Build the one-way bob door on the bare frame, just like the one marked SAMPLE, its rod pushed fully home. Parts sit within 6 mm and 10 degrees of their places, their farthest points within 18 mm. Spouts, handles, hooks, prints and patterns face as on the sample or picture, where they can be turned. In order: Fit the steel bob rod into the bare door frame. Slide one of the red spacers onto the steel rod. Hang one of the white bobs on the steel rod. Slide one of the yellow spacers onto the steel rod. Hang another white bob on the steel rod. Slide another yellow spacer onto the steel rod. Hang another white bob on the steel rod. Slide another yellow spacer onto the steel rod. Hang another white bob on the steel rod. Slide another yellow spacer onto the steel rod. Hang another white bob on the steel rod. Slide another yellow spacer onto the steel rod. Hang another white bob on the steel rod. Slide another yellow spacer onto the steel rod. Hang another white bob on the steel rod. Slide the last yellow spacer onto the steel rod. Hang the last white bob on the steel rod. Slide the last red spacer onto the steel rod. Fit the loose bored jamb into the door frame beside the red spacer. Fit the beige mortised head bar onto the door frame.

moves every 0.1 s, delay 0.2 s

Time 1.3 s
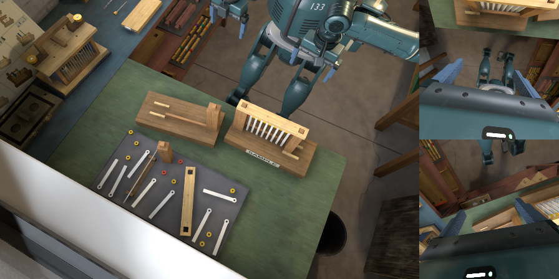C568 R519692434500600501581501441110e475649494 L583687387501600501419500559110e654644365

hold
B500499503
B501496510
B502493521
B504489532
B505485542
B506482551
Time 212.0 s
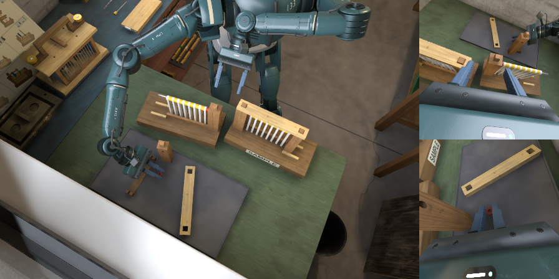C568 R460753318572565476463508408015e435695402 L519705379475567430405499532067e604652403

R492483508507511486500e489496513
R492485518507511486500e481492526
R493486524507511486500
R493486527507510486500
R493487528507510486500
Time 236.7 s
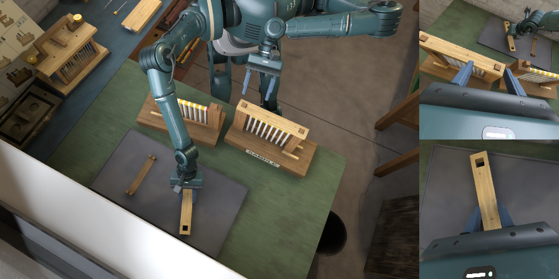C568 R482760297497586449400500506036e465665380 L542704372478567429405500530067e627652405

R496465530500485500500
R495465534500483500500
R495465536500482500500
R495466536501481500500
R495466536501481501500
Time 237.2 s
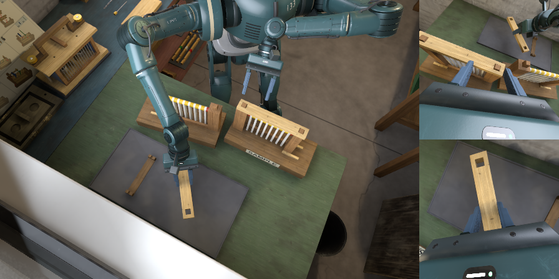C568 R481742310509586450402499482036e449656396 L542704373478567429405500530067e627652405

R495466536500482501500
R495466537500482500500
R495466537501482500500
R495467537501481501500e479549525
R496469538501481501500e486569511
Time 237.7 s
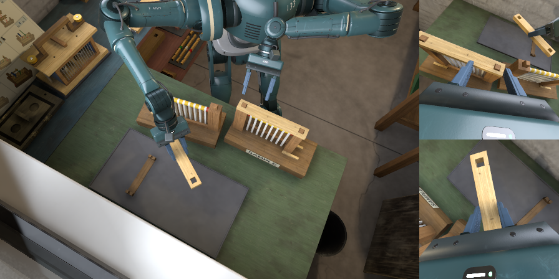C568 R478724329525586456414499450036e429664419 L542704373477567429405500530067e627652405

R498472539501481500500e496571500
R501479542501482500500
R506487545501482501500
R510495547501482501500
R513500547501482501500e505525504
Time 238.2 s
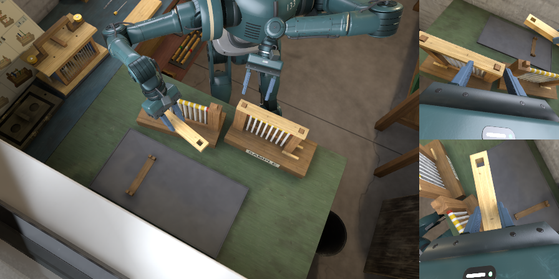C568 R478708350539586467436500423036e424697424 L542704372478567429405500530067e627651405

R513504542501483501500e500513511
R511505535502485501500e498506512
R508505523502490500500e499505508
R504504512501494500500
R501503505
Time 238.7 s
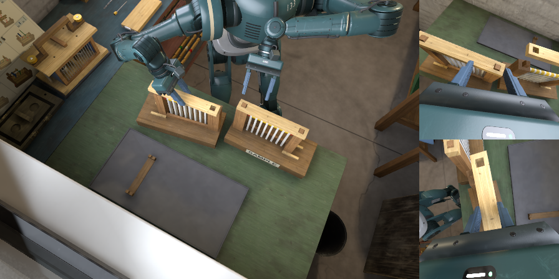C568 R484707373546587481464499407036e426709427 L542704373478567429405500530067e627651405

hold
hold
hold
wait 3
R501501500500499499500
R501503500e499500504
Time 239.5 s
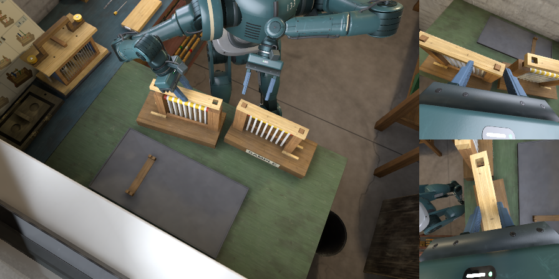C568 R485708376547587484468500405036e426711428 L542704373478567429405500530067e627651405

R501505500501500498500e498499507
R501505500e499501505
R501506500501500499500e500504504
R501507500
R500506500
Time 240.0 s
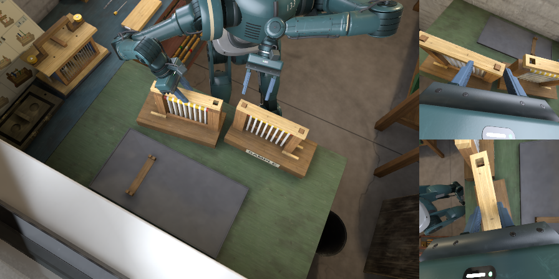C568 R486710376549586485469501405036e425711430 L542704373478567429405500530067e627651405

R500506501
hold
R500506501501500500500
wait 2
R500509501
R500512501
R500516500
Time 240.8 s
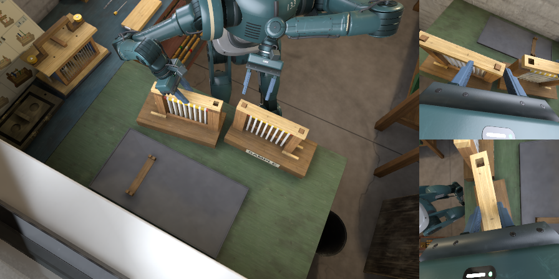C568 R486711376549586485469501405036e426712431 L542704373478567429405500530067e627651405

R501517500
R502515500
R503514500
R504516500
R504517499
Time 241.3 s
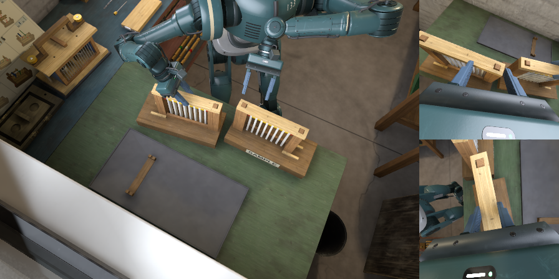C568 R486715376550585485468501405036e427715432 L542704373478567429405500530067e627651405

R504517500
hold
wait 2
R502509500
R501503501
R501501501
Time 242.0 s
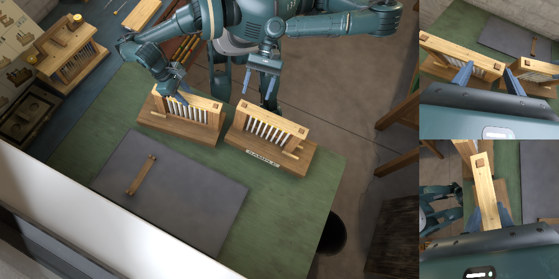C568 R486715376550585484468501405036e427716432 L542704373478567429405500530067e627651405

hold
R501500501
hold
hold
R500500501501500501522
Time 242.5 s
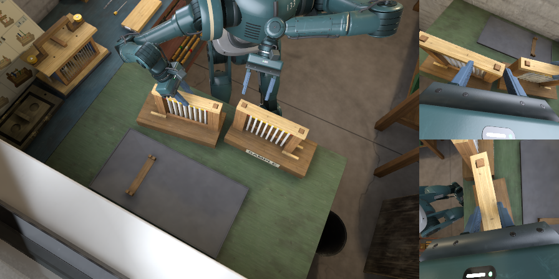C568 R486715376550585485468502405036e427716432 L542704372478567429405500530067e627651405

hold
hold
hold
hold
hold
R500498500
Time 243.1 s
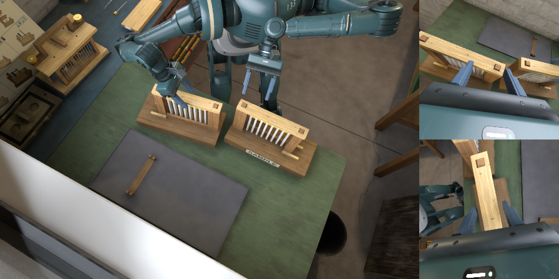C568 R486715376550585485468502405058e427716432 L542704373478567429405500530067e627651405

R500494500
R501486502
R503477505
R505471508
R506469511
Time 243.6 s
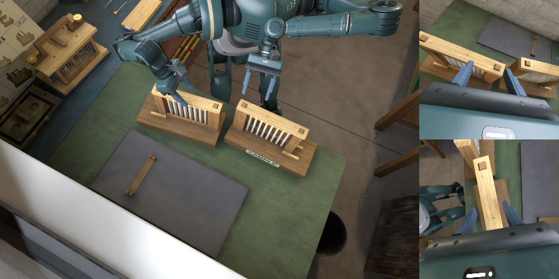C568 R486711377550586485468502405058e426713431 L542704372478567429405500530067e627651405

R505474511
R504482509
R503490505
hold
hold
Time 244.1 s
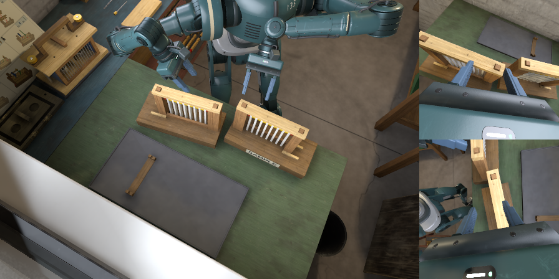C568 R489697381549586485468502405058e424703428 L542704373478567429405500530067e627651405

hold
hold
hold
hold
hold
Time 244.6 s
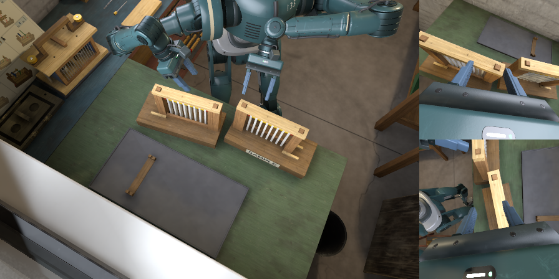C568 R489697382550586485468502405058e424702427 L542704373478567429405500530067e627651405

hold
hold
hold
hold
hold
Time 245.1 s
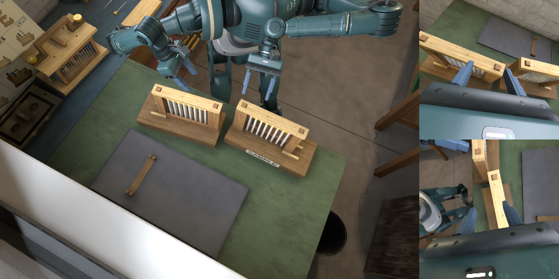C568 R489697382550586485468502405058e424702427 L542704373478567429405500530067e627651405

done
